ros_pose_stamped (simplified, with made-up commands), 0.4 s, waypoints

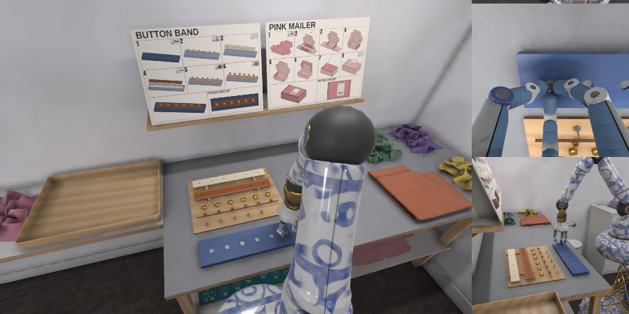R 393 -157 43, -1 0 -100, 51 86 -1, 11, tips 0 -14 146, 12 6 146, -12 7 146. Base. Head -15 41. Camera 22 129 768, 73 -19 -66, -26 -97 0
pose: {position: {x: 0.3933, y: -0.1566, z: 0.0433}, orientation: {x: -0.263, y: -0.965, z: 0.004, w: 0.005}}
gripper: {position: 0.0112}
thumb: {thumb_x: 0.0000, thumb_y: -0.0138, thumb_z: 0.1463}
index: {index_x: 0.0119, index_y: 0.0064, index_z: 0.1464}
middle: {middle_x: -0.0119, middle_y: 0.0066, middle_z: 0.1463}
base: {forward: 0.0000, left: 0.0000, turn_left: 0.000}
head: {pan: -0.258, tilt: 0.722}

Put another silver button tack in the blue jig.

pose: {position: {x: 0.5040, y: -0.1040, z: 0.0594}, orientation: {x: -0.263, y: -0.965, z: 0.004, w: 0.005}}
gripper: {position: 0.0118}
thumb: {thumb_x: 0.0000, thumb_y: -0.0133, thumb_z: 0.1463}
index: {index_x: 0.0119, index_y: 0.0063, index_z: 0.1463}
middle: {middle_x: -0.0122, middle_y: 0.0066, middle_z: 0.1463}
base: {forward: 0.0002, left: 0.0000, turn_left: 0.001}
